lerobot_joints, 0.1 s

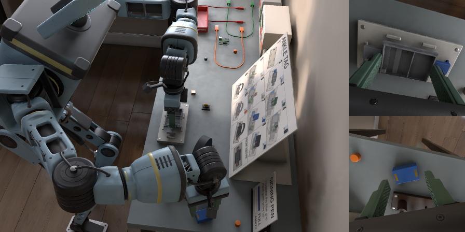R joints 129 51 -102 81 96 -85 -89, 585 -368 57, 0 1 -100, -88 -48 0, 58. L joints 122 10 -92 101 90 -87 -84, 432 -30 48, 1 -1 -100, -8 100 -1, 80. Torso joints 351. Base. Camera 616 -924 1054, -13 66 -74, 98 20 0
{"right_j1.pos": 128.8, "right_j2.pos": 51.3, "right_j3.pos": -101.7, "right_j4.pos": 81.5, "right_j5.pos": 95.9, "right_j6.pos": -85.0, "right_j7.pos": -89.3, "right_grip.pos": 52, "left_j1.pos": 122.2, "left_j2.pos": 9.8, "left_j3.pos": -92.3, "left_j4.pos": 101.2, "left_j5.pos": 90.1, "left_j6.pos": -87.3, "left_j7.pos": -84.2, "left_grip.pos": 73, "t1.pos": 351.3, "forward.pos": 0.0, "left.pos": 0.0, "turn_left.pos": 0.0}

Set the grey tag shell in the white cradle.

{"right_j1.pos": 128.8, "right_j2.pos": 51.3, "right_j3.pos": -101.7, "right_j4.pos": 81.4, "right_j5.pos": 95.9, "right_j6.pos": -85.0, "right_j7.pos": -89.3, "right_grip.pos": 52, "left_j1.pos": 121.4, "left_j2.pos": 9.2, "left_j3.pos": -93.0, "left_j4.pos": 100.6, "left_j5.pos": 89.3, "left_j6.pos": -87.1, "left_j7.pos": -84.3, "left_grip.pos": 59, "t1.pos": 351.2, "forward.pos": 0.0, "left.pos": 0.0, "turn_left.pos": 0.0}
